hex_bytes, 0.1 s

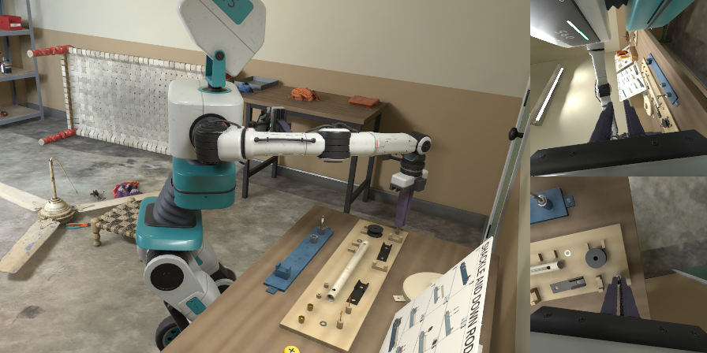R 461 646 1256, -1 100 0, 74 0 67, 6. L 106 457 1446, 22 0 -98, 0 100 0, 24. Base. Camera 701, 2 38 92, 100 -6 0

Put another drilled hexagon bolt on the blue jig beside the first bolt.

8047F4765800800800FF6800800800800800800CF5800800800
